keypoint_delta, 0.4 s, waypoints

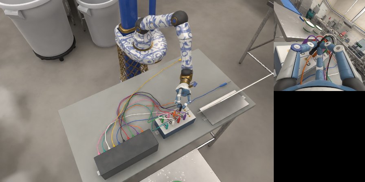R 212 976 555, -28 1 -96, -95 -10 28, 5, tips 0 -16 146, 7 5 144, -6 5 144. Base. Camera 2007, -3 83 56, 100 4 0

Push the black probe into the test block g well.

R501503501512509497489507504t500534476i485478483m512479485 B500500500
